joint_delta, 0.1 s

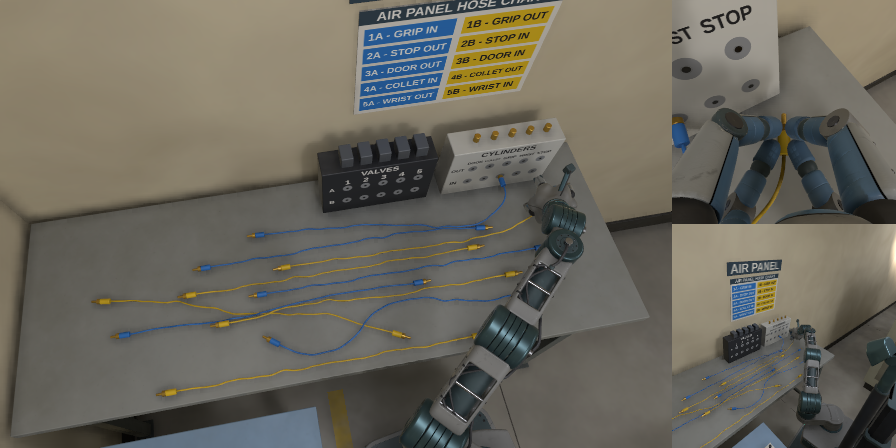R joints -37 94 44 50 -17 40 133, 628 -419 75, 57 -46 -68, -82 -26 -51, 14, tips 0 -16 158, 15 0 157, 0 18 158, -18 0 159. Torso joints 382. Base. Camera 176 332 1226, 43 -16 -89, -33 -94 1

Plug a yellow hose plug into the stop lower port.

R638429521463282520502486m500479489r522500488 B500500500
